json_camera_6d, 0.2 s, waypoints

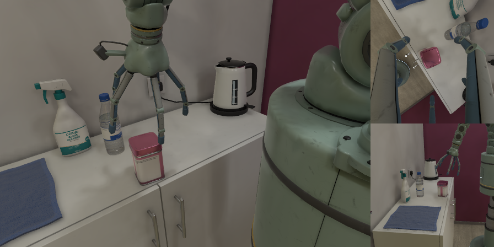R -97 -28 593, -11 70 71, 72 -43 54, 182, tips 0 -98 191, 92 -30 191, 57 78 191, -57 79 191, -92 -30 191. Camera 470, -5 -88 -46
{"arm": {"position": [-0.097, -0.028, 0.593], "rotation": [-0.685, -0.571, 0.452, 0.720, -0.433, 0.543], "gripper": 0.182, "thumb": [0.000, -0.098, 0.191], "index": [0.092, -0.030, 0.191], "middle": [0.057, 0.078, 0.191], "ring": [-0.057, 0.079, 0.191], "little": [-0.092, -0.030, 0.191]}}

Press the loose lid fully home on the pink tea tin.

{"arm": {"position": [-0.092, -0.035, 0.579], "rotation": [-0.685, -0.567, 0.457, 0.720, -0.435, 0.541], "gripper": 0.182, "thumb": [0.000, -0.100, 0.191], "index": [0.095, -0.031, 0.191], "middle": [0.059, 0.080, 0.191], "ring": [-0.059, 0.081, 0.192], "little": [-0.096, -0.031, 0.192]}}
